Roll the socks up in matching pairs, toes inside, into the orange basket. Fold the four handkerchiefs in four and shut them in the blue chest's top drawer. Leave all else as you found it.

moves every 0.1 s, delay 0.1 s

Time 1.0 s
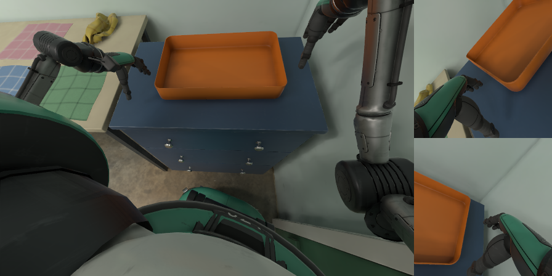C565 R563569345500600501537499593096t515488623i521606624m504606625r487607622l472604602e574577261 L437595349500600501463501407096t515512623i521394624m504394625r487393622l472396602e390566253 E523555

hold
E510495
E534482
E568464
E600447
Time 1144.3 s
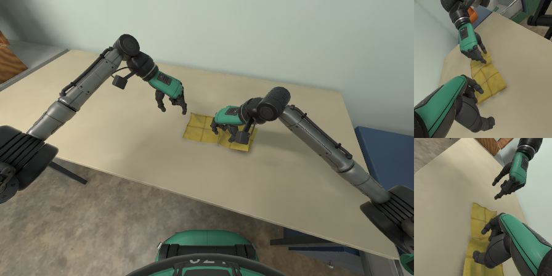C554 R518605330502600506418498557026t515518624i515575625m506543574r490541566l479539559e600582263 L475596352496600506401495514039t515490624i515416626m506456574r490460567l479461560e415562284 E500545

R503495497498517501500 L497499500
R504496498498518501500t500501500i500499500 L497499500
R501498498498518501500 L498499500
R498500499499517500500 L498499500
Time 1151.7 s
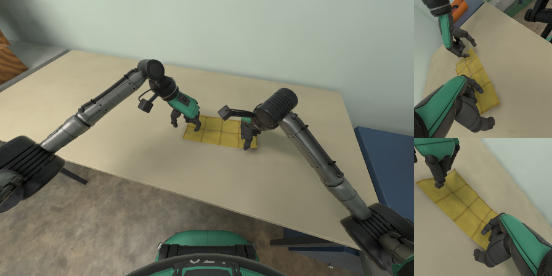C554 R535606325500598481502519598021t515522624i515574625m506543574r490541566l479539559e591591257 L485606342486599507402485514039t515490624i515415625m506456574r490460567l479461560e416567282 E500545

R474500504510506499500i500499500 L493492508500500495500
R475500503510505499500 L493492508500500495500
R474500504510505499500 L492493509499500496500
R477501503509505499500 L493493509499500497500
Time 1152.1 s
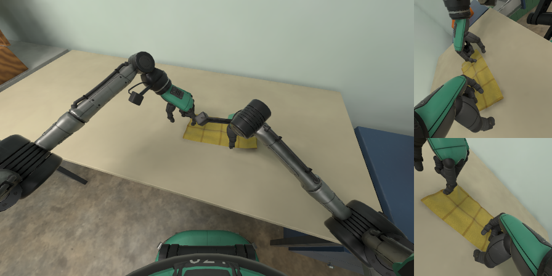C554 R524606327500600496510504599023t515521624i515573625m506543574r490541566l479539559e584593259 L482602345493600506401492514039t515490624i515415625m506456574r490460567l479461560e416566282 E500545

R484503502 L494494509500500498500
R491505501502501500500 L494495508
R494505500 L494496509
R495505499 L495497507
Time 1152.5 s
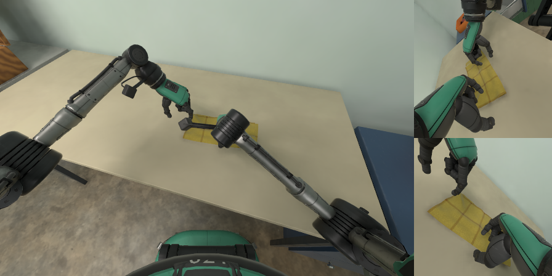C554 R517607329501600504515496599023t515520624i515573625m506543574r490541566l479539559e579594260 L480600349496600505401495514039t515490624i515415625m506456574r490460567l479461560e416565283 E500545

L497499504
hold
hold
hold
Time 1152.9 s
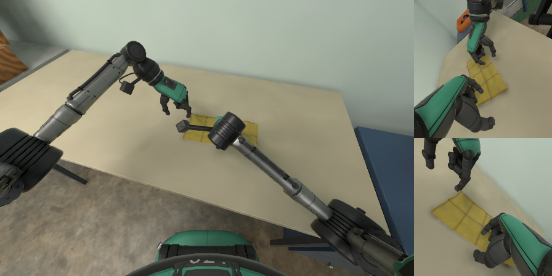C554 R516608329501600505515495599023t515520624i515573625m506543574r490541566l479539559e579595259 L478599351496600505401495514039t515490624i515415625m506456574r490460567l479461560e417564284 E500545

R500502501
R500505501
R499507500
R500507500
R500506500
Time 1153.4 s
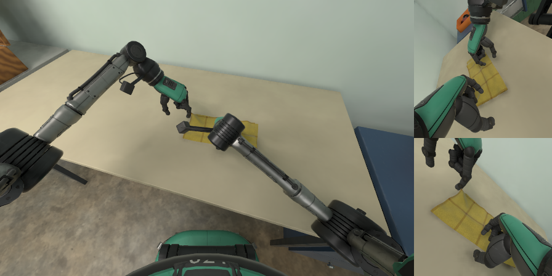C554 R515610329501600505515495599023t515520624i515573625m506543574r490541566l479539559e579595259 L478599351496600506401495514039t515490624i515415625m506456574r490460567l479461560e417564284 E500545

R500506500
R499506500
R499506500
hold
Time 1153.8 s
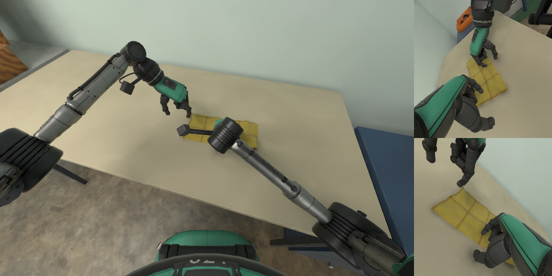C554 R515613329501600505515495599023t515520624i515573625m506543574r490541566l479539559e579595258 L478599351496600506401495514039t515490624i515415625m506456574r490460567l479461560e417564284 E500545

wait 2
Rt500500501
R500501500501500500500
hold
R500501500t501499500
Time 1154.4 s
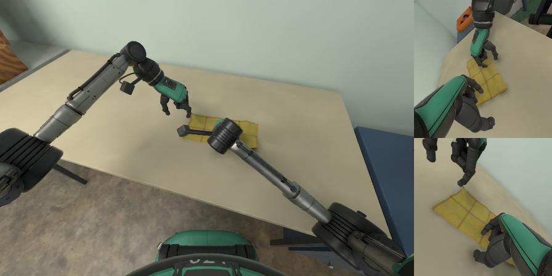C554 R515613329501600505515495599023t515521624i515573625m506543574r490541566l479539559e579595258 L478599351496600506401495514039t515490624i515415625m506456574r490460567l479461560e417564284 E500545

hold
R500501500
R500500500
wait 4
R500501500499500500500t501500500
R500501500498499500500
R500501500497499500500
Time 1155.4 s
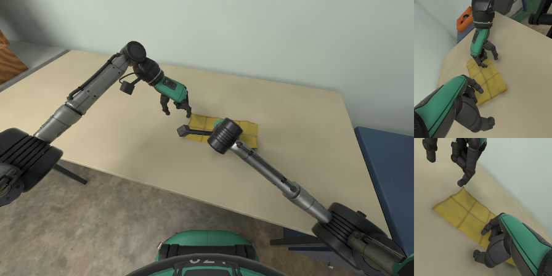C554 R515613329501600505515495599023t515520624i515573625m506543574r490541566l479539559e579595258 L478599351496600506401495514039t515490624i515415625m506456574r490460567l479461560e417564284 E500545

hold
R500501500498501501500
R500501500498500501500
R500501500498500500500
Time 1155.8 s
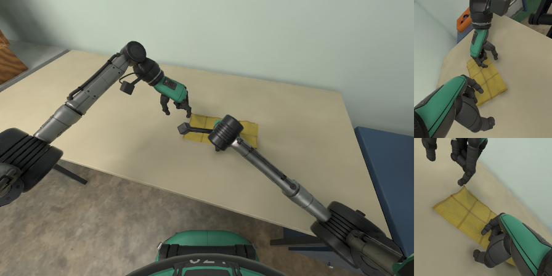C554 R515613329500600501515499599023t516520624i515573625m506543575r490541566l479539559e578595258 L478599351496600506401495514039t515490624i515415625m506456574r490460567l479461560e417564284 E500545

hold
R500501500499500500500t499500500
hold
Ri499500500
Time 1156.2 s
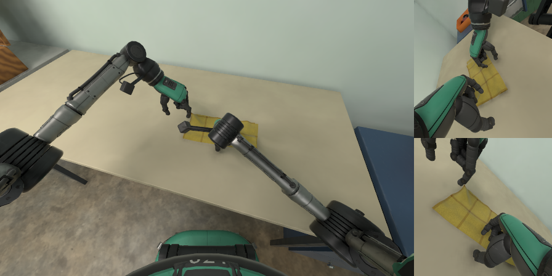C554 R515613329500600499515501599023t515520624i515573625m506543575r490541566l479539559e578595259 L478599351496600506401495514039t515490624i515415625m506456574r490460567l479461560e417564284 E500545

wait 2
R500501500500500500500
R500501500501500500500
hold
R500501499
hold
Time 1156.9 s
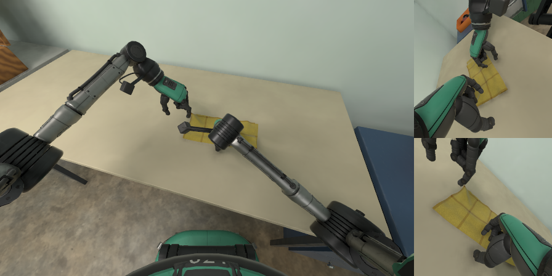C554 R515613329500600501515500599023t515520624i515573625m506543575r490541566l479539559e578595259 L478599351496600506401495514039t515490624i515415625m506456574r490460567l479461560e417564284 E500545

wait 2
Rt500502500i500498500
Rt500509499i501491499m500500498r500500499l500500499
Rt501516497i502484497m500500497r500500497l500500497
Rt502520495i503479495m500500497
Rt502513497i502487497m500500497r499500497l501500497
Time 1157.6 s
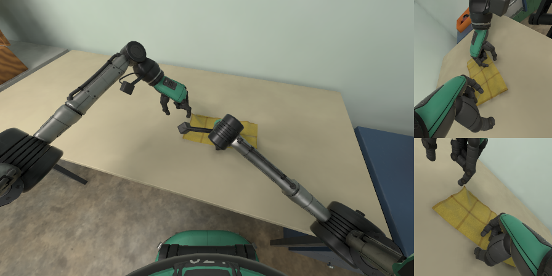C554 R515613329500600501515499599015t515526624i515569625m506543573r491541565l479540559e578595258 L478599351496600506401495514039t515490624i515415625m506456574r490460567l479461560e417564284 E500545

Rt499490503i498510503m500500502r499500502l500500502
R500500500t499489504i498511504m500500503r500500504
Rt499491503i498509503m500500502r500500502l500500502
R501502500t500501500i500501500m500500501r500500501l500500501
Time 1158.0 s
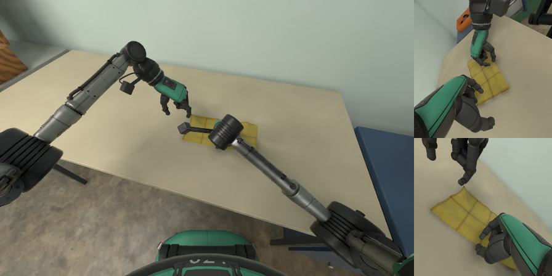C554 R515614329500600500515500599006t516531624i516562624m506543573r490540565l479539558e578595258 L478599351496600506401495514039t515490624i515415625m506456574r490460567l479461560e417564284 E500545

R501502500t501511497i501491497m500500499r500500499l500500499
Rt501520494i502484495m500500497r500500497l500500497
R500501501t502520493i503483494l501500497
R500499500i502490496m500500497r500500497l501501498
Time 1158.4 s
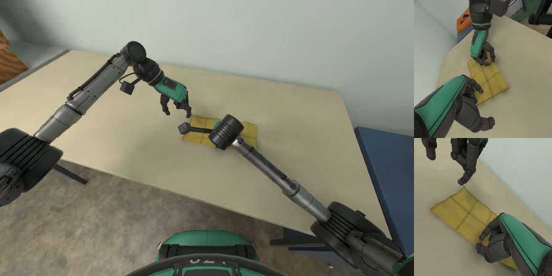C554 R515614329500600500515500599000t516540622i517554622m506543572r490540564l478540558e578595258 L478599351496600506401495514039t515490624i515415625m506456574r490460567l479461560e417564284 E500545

Ri502490496m500500497r500500497l501501498
R500501499t501511496i501490496m500500497l500501498
R500501500m500500497r500500497l500500498
Rt499494503i498505503m500500506r500500506l500498505
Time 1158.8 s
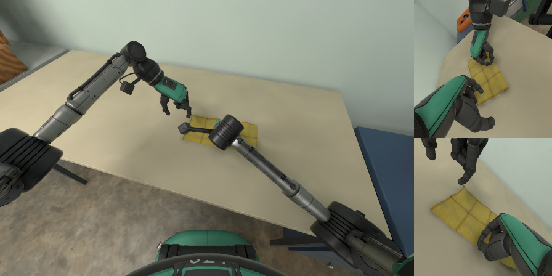C554 R515614329500600500515500599000t516543621i518553622m507543568r490540560l479541554e578595258 L478599351496600506401495514039t515490624i515415625m506456574r490460567l479461560e417564284 E500545

Rt499496502i499504502r500500506
R500501500t501506499i501496499m500500503r500501503l500500502
Rt502516494i502487494m500500497r500500497l501501498
Rt502516494i503486494r500500497
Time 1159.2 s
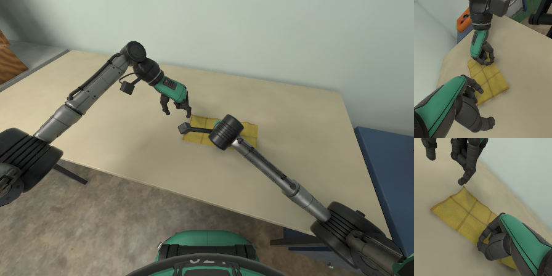C554 R515614329500600500515500599000t515541623i517553624m507543573r490540565l479539558e578595258 L478599351496600506401495514039t515490624i515415625m506456574r490460567l479461560e417564285 E500545

Rt502514494m500500497r500500497l501501498
Rt502514494m500500497r500500497l500500498
R500501500m500500497l500500498
Ri500486494m500500497r500500497l500500498
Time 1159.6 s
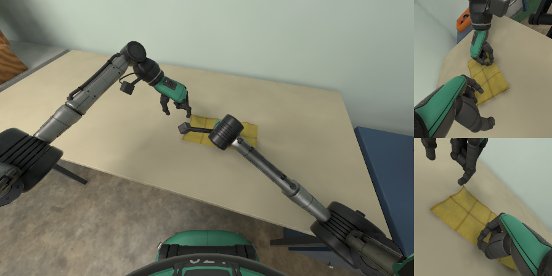C554 R515614329500600501515500599000t516544622i520552623m507543568r490540561l479540555e578595258 L478599351496600506401495514039t515490624i515415625m506456574r490460567l479461560e417564284 E500545

Rm500500497l500501498
Rt502515494m500500497r500501498l500501498
R500501499t500496502i497504502m500500509r500500508l500499507
R500500500t500499502i498501502l500498507
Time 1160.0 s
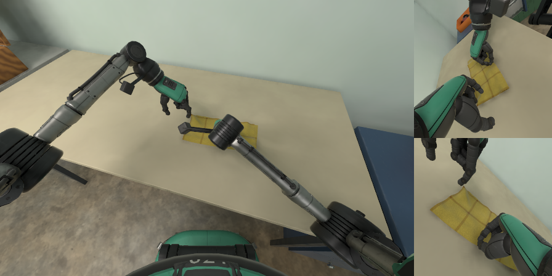C554 R515614329500600501515500599000t515543622i519552624m507543564r490541558l479541552e578595258 L478599351496600506401495514039t515490624i515415625m506456574r490460567l479461560e417564284 E500545

hold
Rt500503501i500497501
Rt500505500i500496499
Rt500505500i500495499
